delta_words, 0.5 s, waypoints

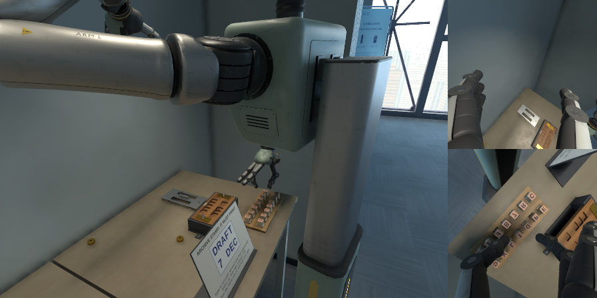R 147 512 885, -14 95 -29, -92 -23 -32, 45, tips 0 -32 145, 23 100 131, 0 31 147, -23 100 131. L -272 -35 819, -14 43 89, 99 1 15, 126, tips 0 76 145, 23 -74 147, 0 -74 147, -23 -74 147. Base. Camera 1423, -1 37 93, 100 3 0

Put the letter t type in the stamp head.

R left 4 down 8 away 4 tipaway 11 ccw 48 tipleft 9 close 14t500505499i500502498m500493499r500502498 L right 0 B500500500
